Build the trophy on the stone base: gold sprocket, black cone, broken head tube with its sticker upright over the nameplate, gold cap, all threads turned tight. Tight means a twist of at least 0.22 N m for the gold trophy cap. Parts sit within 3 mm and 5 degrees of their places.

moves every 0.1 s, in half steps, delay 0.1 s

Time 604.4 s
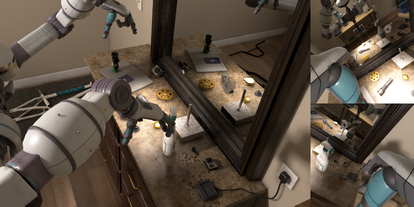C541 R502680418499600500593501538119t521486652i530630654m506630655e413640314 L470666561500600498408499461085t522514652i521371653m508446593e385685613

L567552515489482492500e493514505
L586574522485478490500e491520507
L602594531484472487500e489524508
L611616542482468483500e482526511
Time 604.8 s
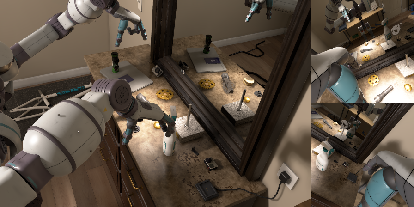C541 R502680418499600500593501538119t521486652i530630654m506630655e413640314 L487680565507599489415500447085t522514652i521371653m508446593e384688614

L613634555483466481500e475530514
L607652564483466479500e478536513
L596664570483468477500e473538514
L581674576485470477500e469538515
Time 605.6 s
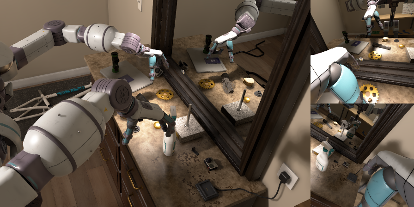C541 R502680418499600500593500538119t521486652i530630654m506630655e413640313 L520744592537590478444503417085t522514652i521371653m508446593e375701618

L500624549492490489500e478522509
L496594540493492491500e485514506
L494566527e487512504
L496534514498498498500e494508501
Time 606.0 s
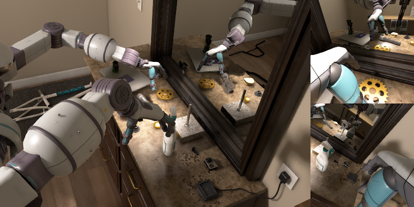C541 R502680418499600500593501538119t521486652i530630654m506630655e413640314 L520764599543587476449502414085t521514652i521371653m508446593e372704619

L497514504e496502501
hold
hold
L500500500
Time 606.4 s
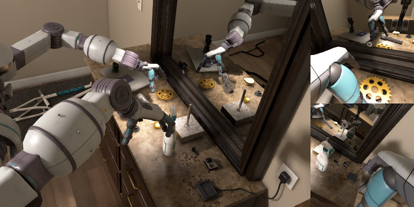C541 R502680418499600500593501538119t521486652i530630654m506630655e413640314 L520766600543587476449502414085t521514652i521371653m508446593e371705619

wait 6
Li500503501
Lt500497501i500511502
L502502500t500493502i500514502
L504504499t500490501i500513501
L505506497t500489500i500511500
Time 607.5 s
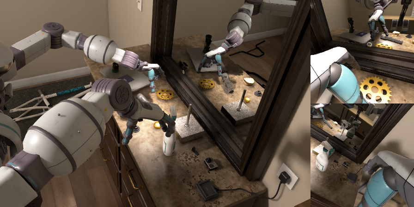C541 R502680418499600500593501538119t521486652i530630654m506630655e413640314 L520767600543587476449501414074t522509653i521383655m508446593e372705619

L507506495500498498500t500490500i500510500
L507508495t500490500i500510495
L509508495t500490500i501510489
L509508497t500491499i502509485
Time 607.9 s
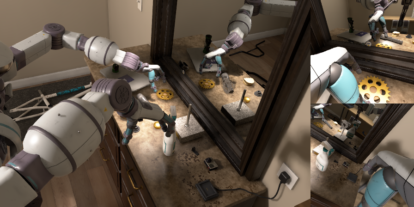C541 R502680418499600500593501538119t521486652i530630654m506630655e413640314 L521768600544586476450502414053t522495654i522398652m508446593e373706618

L509508497t500491494i501504492
L507508497t501489486i501504492
L507508497t502489482i501503495
L507508497t500493491i500501499
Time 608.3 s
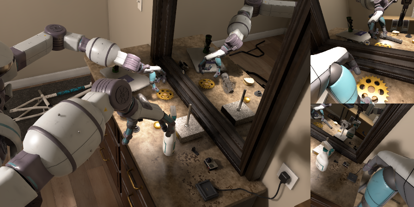C541 R502680418499600500593501538119t521486652i530630654m506630655e413640314 L523770599544586476450502414034t523481644i524407638m508446593e375707618

L509510495t500494500i501507497m500500498
L509510493t500500497i500501499m500500501
L511514494t500499499i500502499m500500499
L515518492t501501496i500497500m500500501
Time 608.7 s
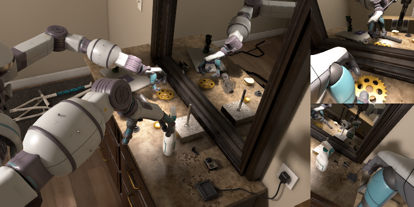C541 R502680418499600500593501538119t521486652i530630654m506630655e413640314 L525772598544586476450502414026t523475638i525411635m509446592e376708617

L520526491i500498500
L520532489e527514486
L520536489t500501499e525512486
L515534492
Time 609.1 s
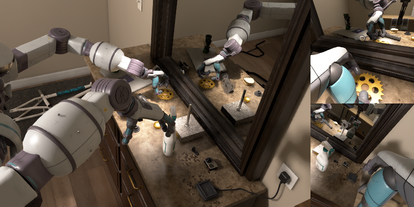C541 R502680418499600500593501538119t521486652i530630654m506630655e413640314 L529778596544587476450502414028t524475634i525408635m508446593e382711614

L509524493
L502514498
L500504500
hold
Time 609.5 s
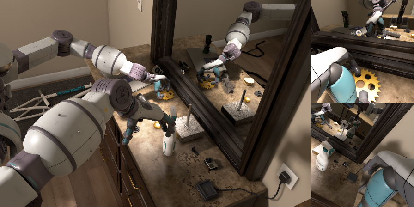C541 R502680418499600500593501538119t521486652i530630654m506630655e413640314 L530782595544586476450502414028t525476633i525408635m508446593e383713613

Lt499500500
hold
Lt499499500i500502500
Lt499496500i500505500
Lt499495500
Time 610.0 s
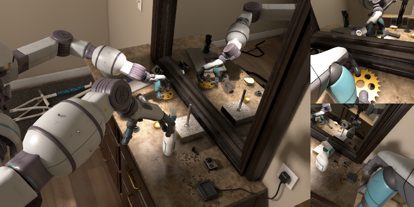C541 R502680418499600500593501538119t521486652i530630654m506630655e413640313 L530782595544586476450502414026t525475633i525411635m508446593e383713613

Lt500495500i501505500
Li501505500
Lt500498500i501505500
Lt500502500i500501500
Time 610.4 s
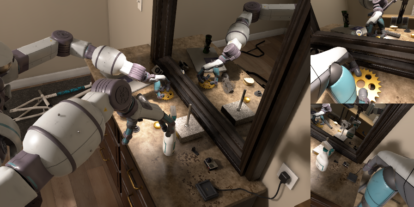C541 R502680418499600500593501538119t521486652i530630654m506630655e413640313 L530782595544586476450502414020t525471633i526415636m508446593e383713613

Lt499499499i500503498m500500499
Lt500496499i501505498m500501496
Lt500494499i501506498
Lm500500496
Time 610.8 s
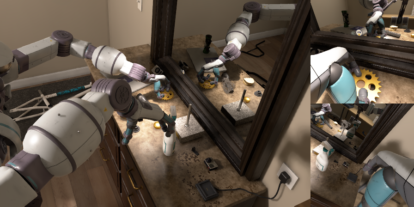C541 R502680418499600500593501538119t521486652i530630654m506630655e413640313 L530782595544586476450502414019t525470633i526415636m509446590e383713613

L500498500t500493498i501509497m500500496
L500496500m500500496
L502490500t500495498i501508497m500500496
L500482500t500497498i501505498m500500496
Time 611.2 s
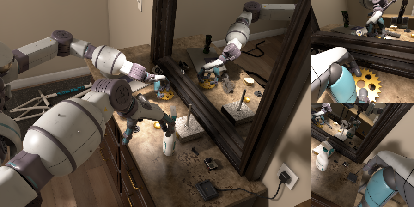C541 R502680418499600500593501538119t521486652i530630654m506630655e413640313 L530782595544587476450502414019t525470634i525416636m509446585e383713613

L500474500t500497499m500500496
L500468500m500499498
L500464500e499478504
L500464500
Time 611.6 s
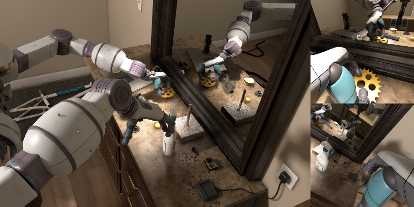C541 R502680418499600500593501538119t521486652i530630654m506630655e413640313 L530775595544586476450502413019t525470634i526416636m509445581e383710614

L500478500t500496498i501506498m500499499
L500490500t500495498m500499498
Li501507497
L500500500t500494497i501508497
Lt500493497m500500499
